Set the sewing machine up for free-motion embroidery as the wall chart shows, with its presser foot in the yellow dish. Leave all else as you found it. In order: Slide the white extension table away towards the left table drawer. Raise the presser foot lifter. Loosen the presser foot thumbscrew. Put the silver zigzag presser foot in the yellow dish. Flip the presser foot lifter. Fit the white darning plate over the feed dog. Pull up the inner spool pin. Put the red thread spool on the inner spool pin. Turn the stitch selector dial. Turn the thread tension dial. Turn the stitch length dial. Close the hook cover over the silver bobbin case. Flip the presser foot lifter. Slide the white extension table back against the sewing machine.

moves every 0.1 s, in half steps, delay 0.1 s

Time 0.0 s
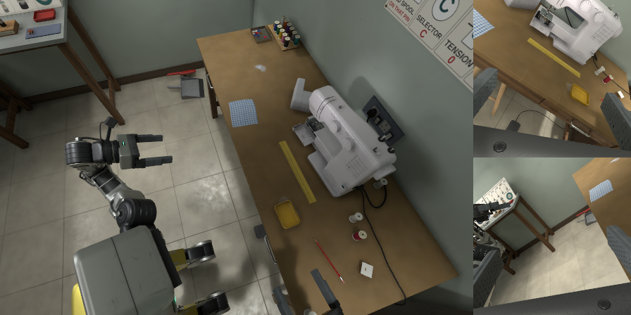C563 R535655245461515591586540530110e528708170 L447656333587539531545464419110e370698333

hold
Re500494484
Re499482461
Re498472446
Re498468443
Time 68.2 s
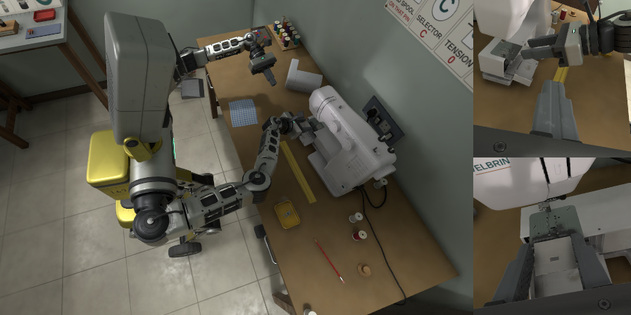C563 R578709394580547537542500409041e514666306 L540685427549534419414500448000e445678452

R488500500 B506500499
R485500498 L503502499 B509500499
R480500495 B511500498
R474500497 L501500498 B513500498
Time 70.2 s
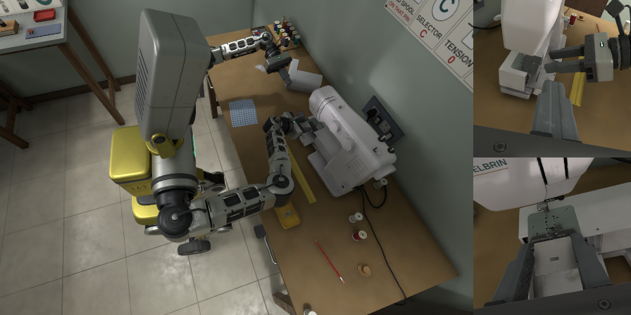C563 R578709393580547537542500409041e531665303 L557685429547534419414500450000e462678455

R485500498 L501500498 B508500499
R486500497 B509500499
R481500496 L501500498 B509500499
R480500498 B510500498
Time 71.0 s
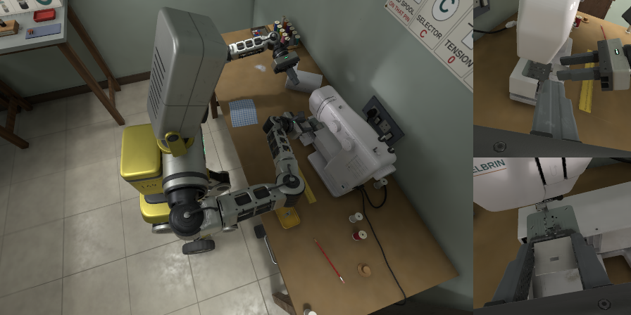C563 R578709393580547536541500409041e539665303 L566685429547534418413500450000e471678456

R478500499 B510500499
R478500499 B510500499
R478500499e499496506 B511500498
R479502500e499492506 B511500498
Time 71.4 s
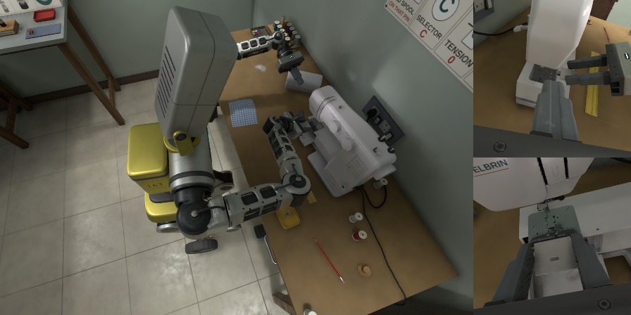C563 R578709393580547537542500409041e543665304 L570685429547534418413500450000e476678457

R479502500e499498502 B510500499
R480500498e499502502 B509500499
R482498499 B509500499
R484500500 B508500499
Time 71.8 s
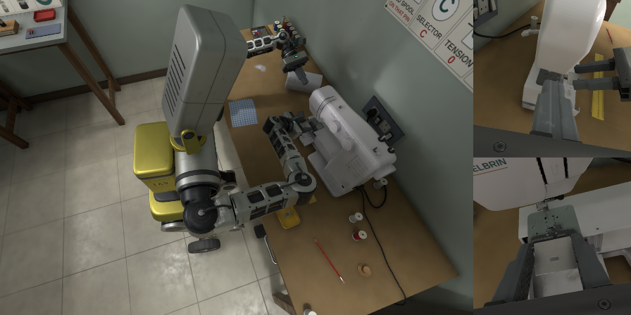C563 R578709393580547537541500409041e547665305 L575685430546534418413500451000e480677457

R486500501498498499500 B507500499
R486500501 B506500499
R489500499 B506500499
R491500500 L499500502 B505500500
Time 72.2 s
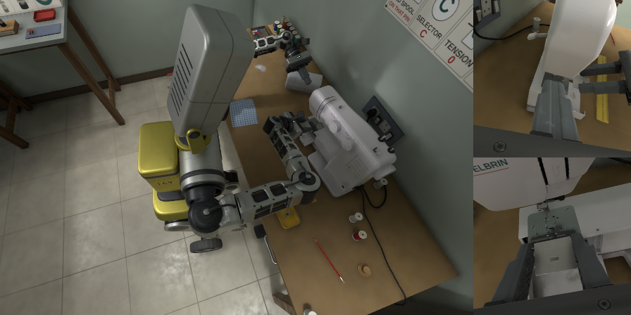C563 R578709393580547537542500409041e550665305 L578685430546534418413500451000e484678458

R493500501 B504500500
R492500502 B503500500
hold
hold
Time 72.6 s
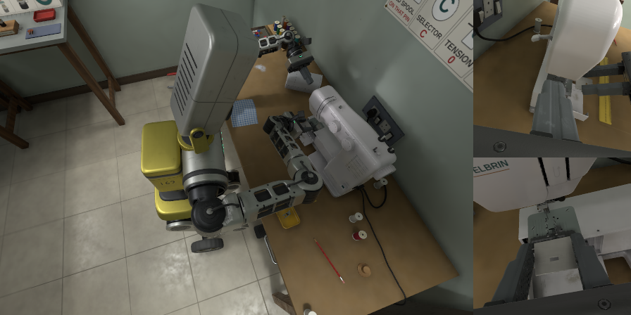C563 R578709393580547536542499409041e552665306 L580685430546534418413500451000e486677458

R498500499
R496500500 B501500499
R496500500 B503500499
R494500499 B504500500
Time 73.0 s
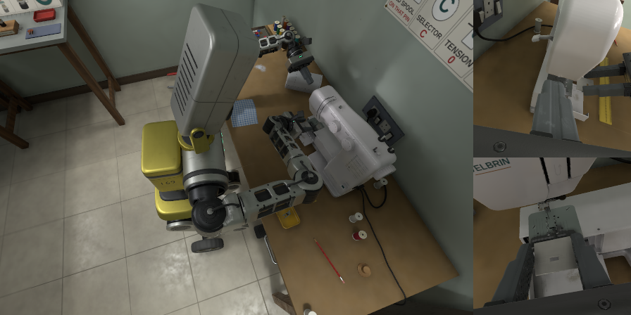C563 R578709393580547536542500409041e552665306 L580685430546534418413500451000e486677458

R491500500 B504500500
R491500500 B504500499
R491500500 B505500499
R489500499 B505500500
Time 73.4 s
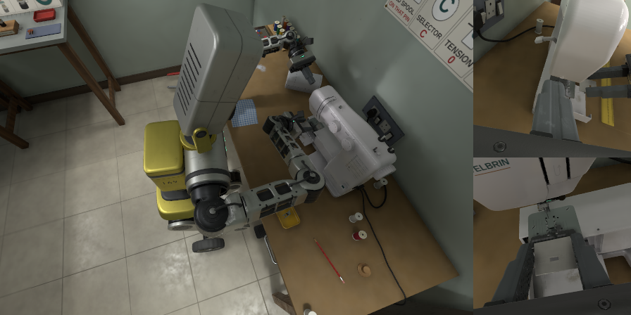C563 R578709393580547536541500409041e553665306 L582685430546534418413500451000e488677458

R488500500 B505500500
R490500501 B505500499
R492500498 B505500499
R495500497 B504500499
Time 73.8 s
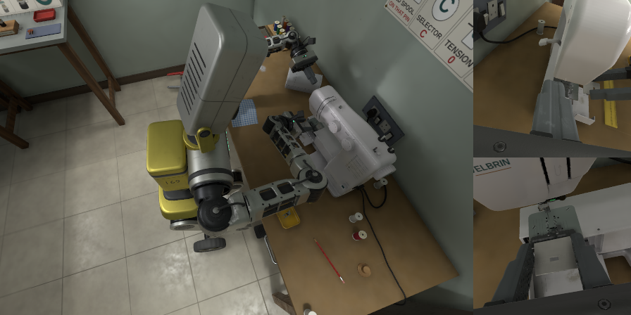C563 R578709393580547536541500409041e555665307 L585685430546534418413500451000e490677459

R494500499 B503500500
R495500502
B501500500
hold
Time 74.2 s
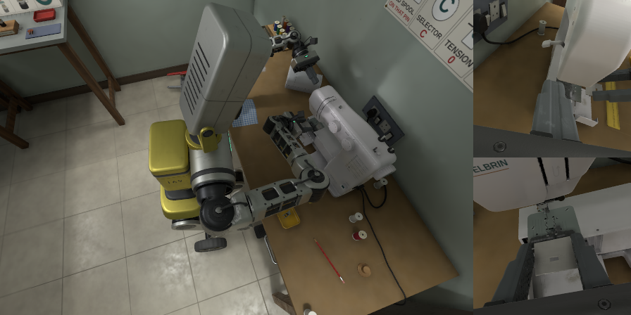C563 R578709393580547536541500409041e556665307 L586685430546534418413500452000e492677459

hold
hold
R510502506
R525502512
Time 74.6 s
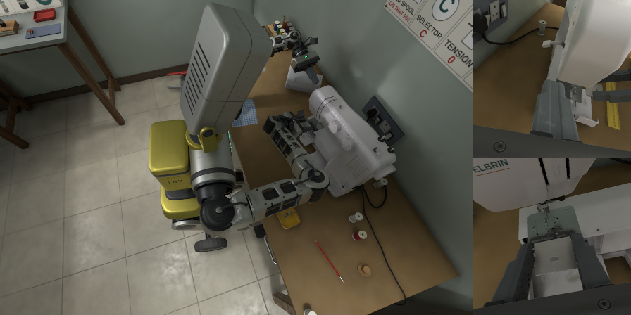C563 R578709393580547536541500409041e557665307 L586685430546534418413500452000e492677459

R534504517
R537504516500498500500
R534506517
R531506515
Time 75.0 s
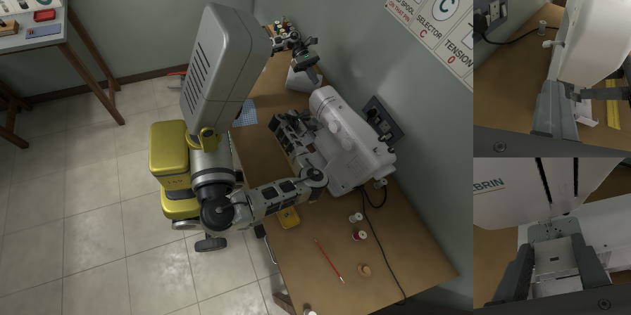C563 R585710396580547536541499409041e556665309 L586685430546534418413500452000e492677459

R522506510
R515506506
hold
R502502501
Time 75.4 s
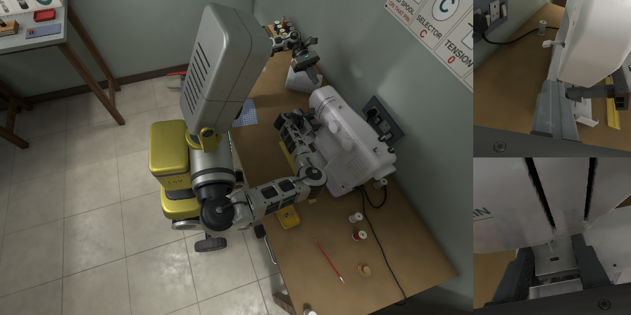C563 R590712399580547536542499409041e555666310 L586685430546534418413500452000e492677459

hold
hold
R500500500500500500510
R500500500500500500507
hold
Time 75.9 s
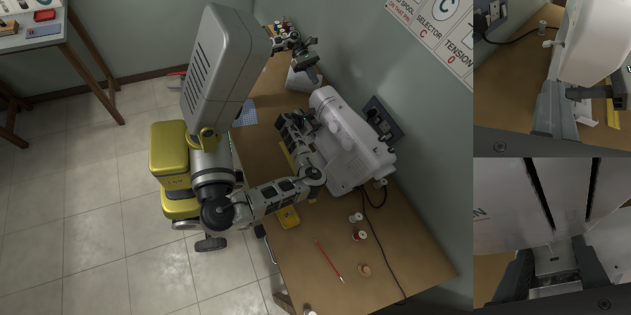C563 R590712399580547537542499409045e555666310 L586685430546534418413500452000e492677459

hold
R498496499
R498490499
R500490500503500499500
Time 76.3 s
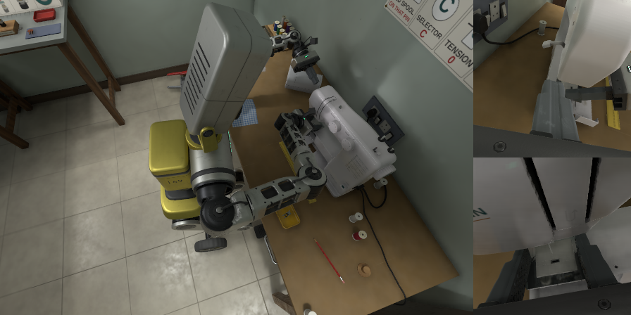C563 R590712399580547537542499409048e555666310 L586685430546534418413500452000e492677459

R500494500
R500500500500500500500
hold
R500500500
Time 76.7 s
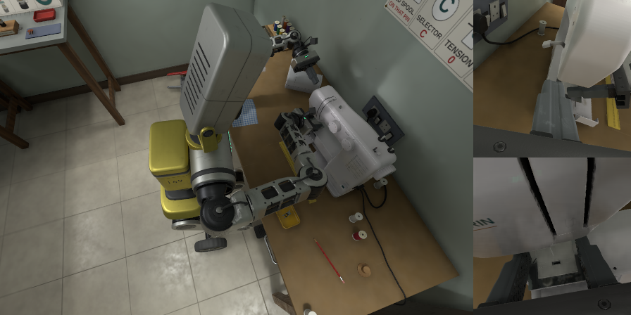C563 R590710399580547537542500409048e556666309 L586685430546534418413500452000e492677459

hold
R500500500500500500477
hold
hold
hold
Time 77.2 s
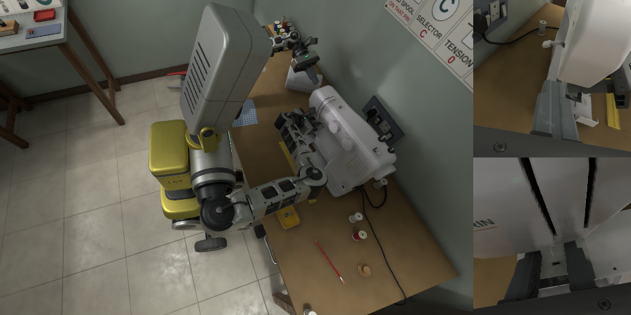C563 R590710399580547537542500409025e556666310 L586685430546534418413500452000e492677459

R500502500
R500506500
R500510500
R500512500
R500510500
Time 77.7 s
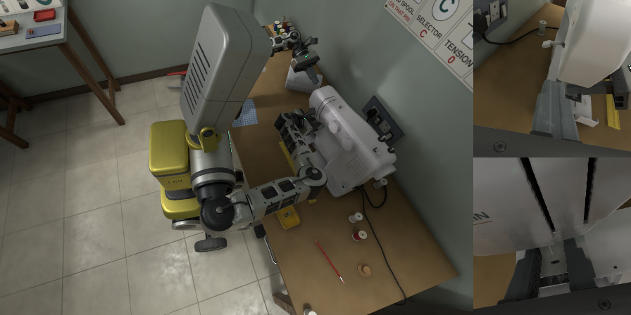C563 R590712399580547537542500409025e555666310 L586685430546534418413500452000e492677459

hold
hold
hold
R500500500
R500496500
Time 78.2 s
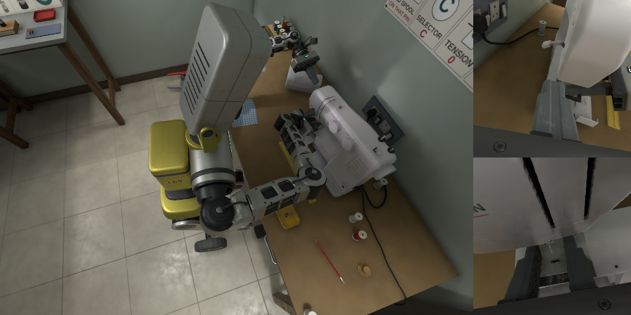C563 R590712399581546537542500409025e555667310 L586685430546534418413500452000e492677459

R502494501
R501496498500500500523
hold
R500500500
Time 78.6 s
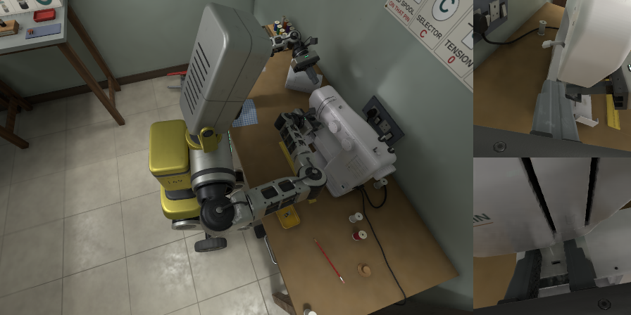C563 R590711399580547537542500409026e555666310 L586685430546534418413500452000e492677459

hold
hold
R500502500
R500504500
R500506500
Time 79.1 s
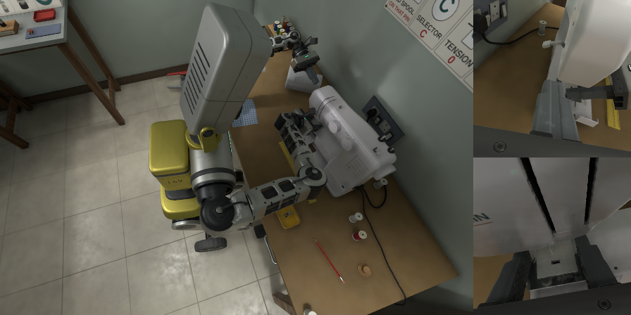C563 R590711399580547537542500409048e555666310 L586685430546534418413500452000e492677459

R500506500
hold
hold
R500502500500500500488
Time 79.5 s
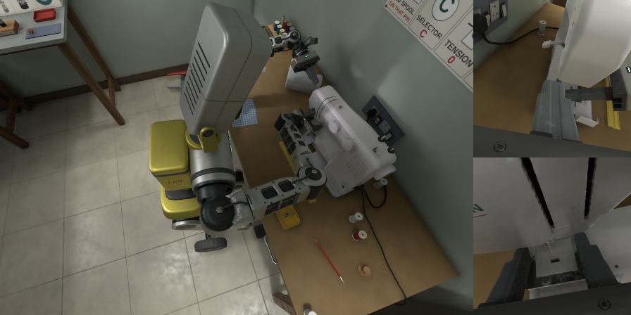C563 R590712399580547537542500409048e555667310 L586685430546534418413500452000e492677459

hold
hold
hold
R500502500499500502493
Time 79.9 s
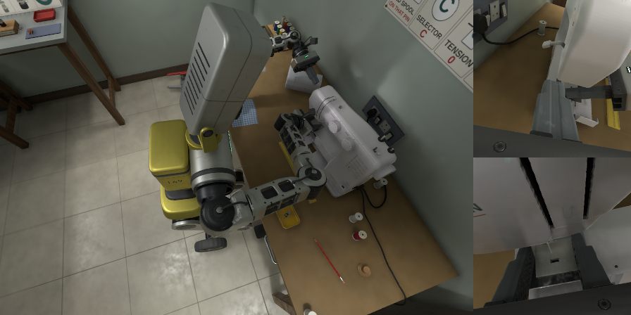C563 R590712399580546537542500409040e555667310 L586685430546534418413500452000e492677459

R500502500499500502504
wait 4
R500500500
hold
R500498500
hold
hold
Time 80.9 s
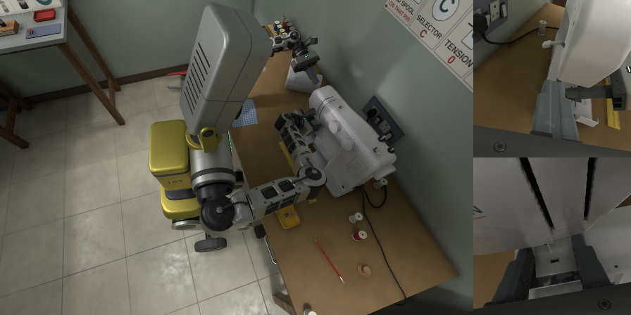C563 R590712399580547537542500409040e555667310 L586685430546534418413500452000e492677459

hold
R500498500501500498510
R500498500501500498508
hold
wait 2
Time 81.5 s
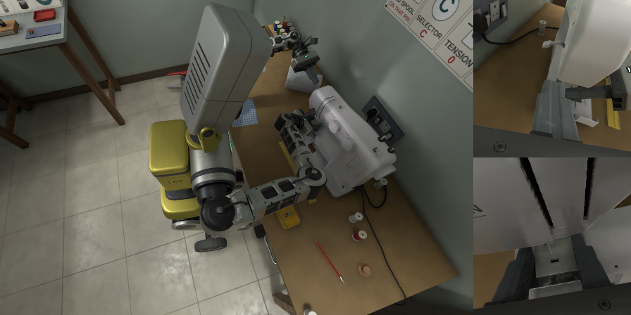C563 R590712399580547537542500409040e555667310 L586685430546534418413500452000e492677459

hold
hold
R493496496
R482490492
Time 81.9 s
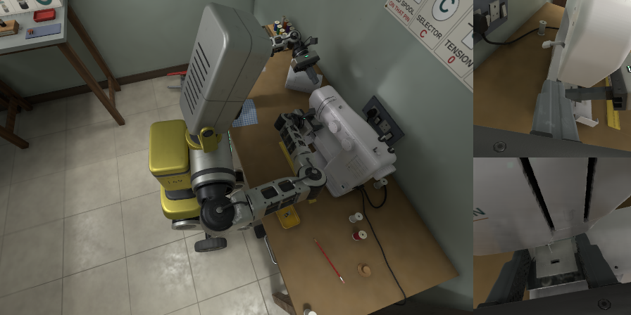C563 R590712399580547537542500409048e555667310 L586685430546534418413500452000e492677459

R466486483
R450484471500500500493
R441476455499500502500
R440466439497500505485
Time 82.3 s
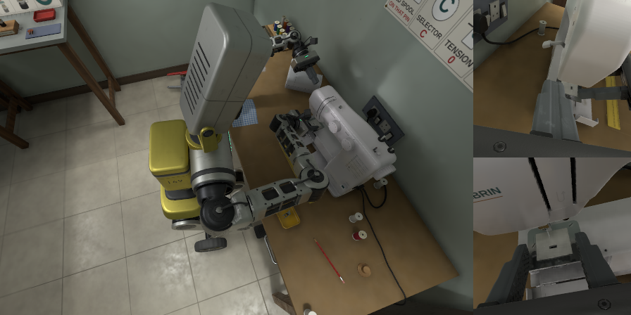C563 R583709395580547537542500409047e557665307 L586685430546534418413500452000e492677459

R450452426496500507500
R464436418494502510500
R484422419494504515500
R504412429493506517500e511438432 Le500500500
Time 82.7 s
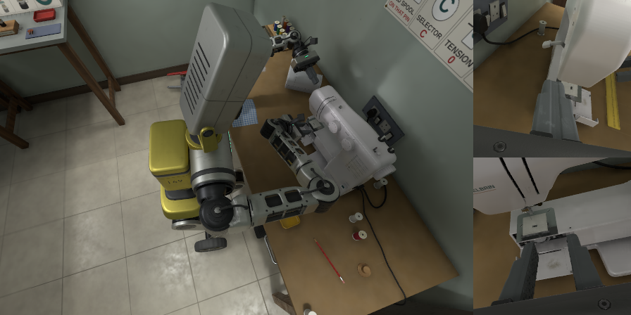C563 R573699380578551536542500409032e560659296 L586685430545534418412500452000e492677459

R519404437493506517500
R526400441492506518500
R533402445492508518500
R541406447492508518497
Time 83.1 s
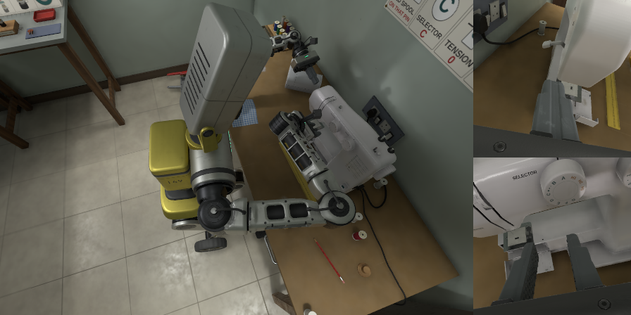C563 R575679366572562530538501408032e562647282 L586685430546534418412500452000e492678459

R555418451492506518500
R572432454492506518500
R588452462495506518500
R596468472495506518500
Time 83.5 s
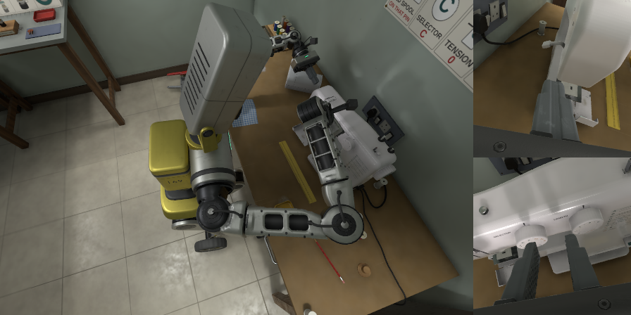C563 R587661356564573523534500406029e560638273 L586685430546534418413500452000e492678459

R593480477494506515500
R582486482496504511497
R562490487498504508500
R544494491498502503500
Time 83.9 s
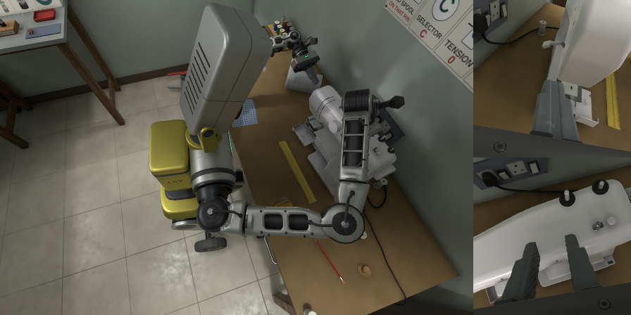C563 R606656350555581518530500405026e559637275 L586685430546534418413500452000e492677459

R525496496499502502500
hold
hold
hold
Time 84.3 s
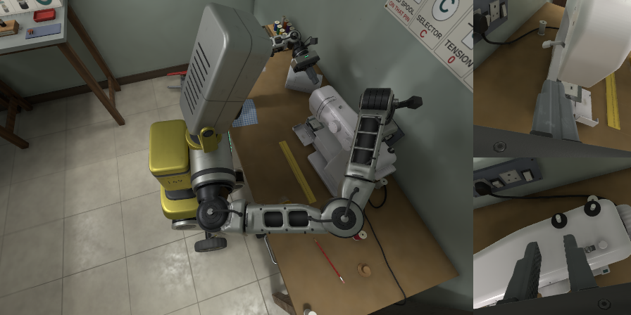C563 R612655349553583516529500404026e559636277 L586685430546534418413500452000e492677459

R503502499500500500500
R510508499497500505500
R522514498496502511495
R532520500495504518500
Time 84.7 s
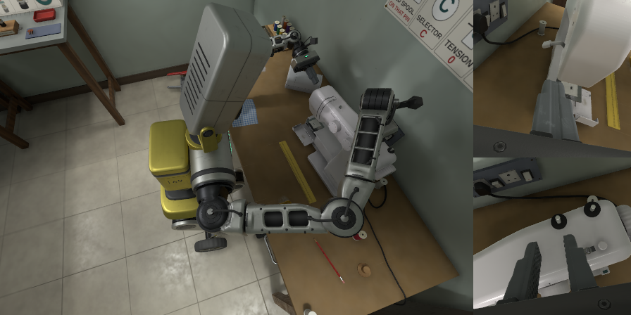C563 R613656349552584516529500404026e560636278 L586685430546534418413500452000e492677459

R538524498495504520500
R531528499496502516500
R522530501497502510500
R512528502
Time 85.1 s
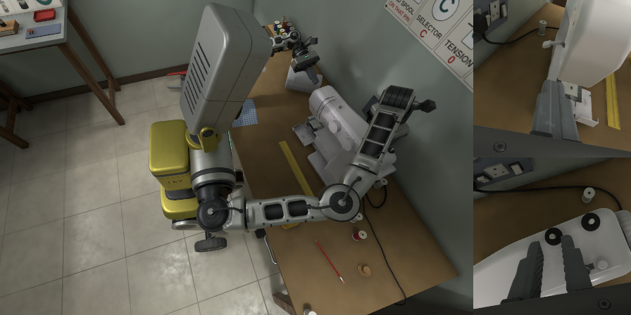C563 R620661349541590511526500404021e560637286 L586685430546534418413500452000e492677459

R508522502
R504512500500500500500
hold
hold
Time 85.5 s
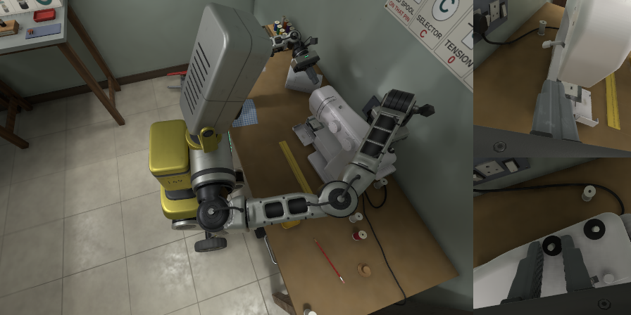C563 R622665349539591511526500403021e560639288 L586685430546534418413500452000e492677459

R497500501500500500479
hold
R500500500
hold
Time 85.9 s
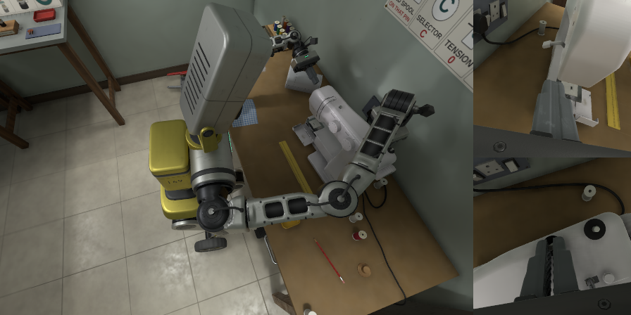C563 R622666349539591511526500403005e560639288 L586685430546534418413500452000e492677459

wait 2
R500490500
R500482500
R500472500
R500472500
R500474500
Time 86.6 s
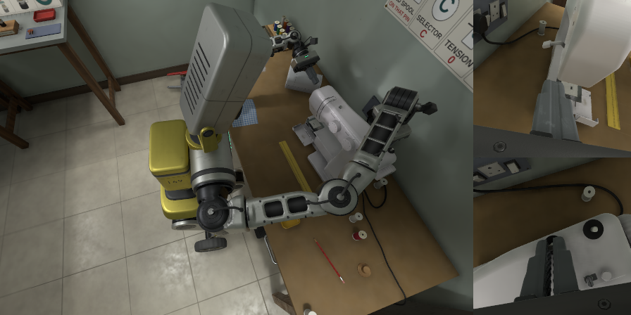C563 R622662349539591511526500403005e559637290 L586685430546534418413500452000e492678459

R500482500
R500488500
R500492500
hold
hold
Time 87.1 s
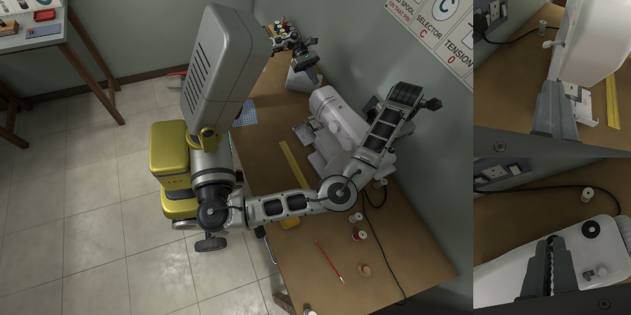C563 R622659349539592510526500403005e559635291 L586685430545534418413500452000e492678459

R500494500501500498515
hold
hold
hold
R492500498
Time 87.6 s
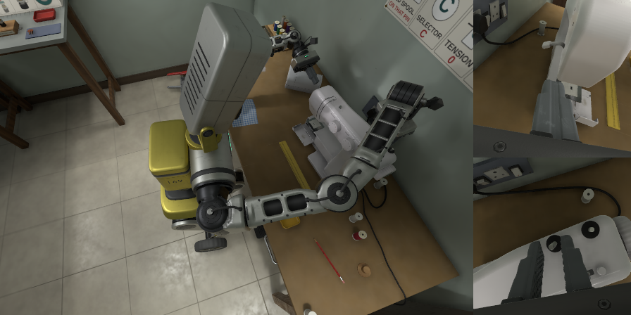C563 R622658349540591511526500403020e559635291 L586685430546534418413500452000e492677459

R481496494
R460492489500500500504
R438492483e501496445
R415498475499500502513
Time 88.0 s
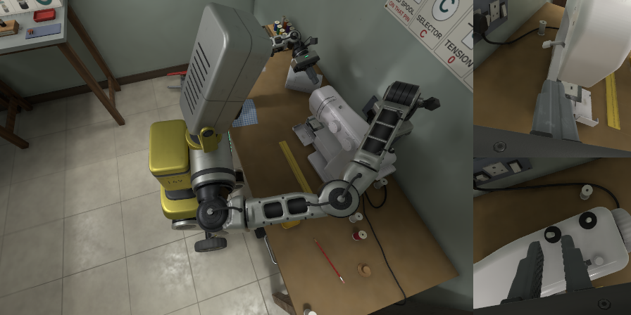C563 R618658348540591511526500403024e559635286 L586685430546534418413500452000e492677459

R398506465
R398522454500500500512
R411540438
R445556423
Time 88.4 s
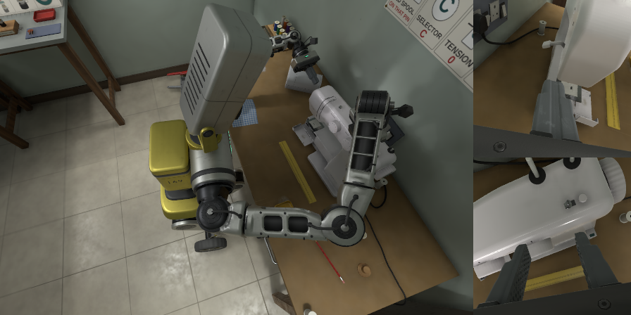C563 R598659341540591511526500403049e559637271 L586685430545534418412500452000e492678459

R488572415
R521580411
R534582411e468546418
R536580412499500502500e463538424
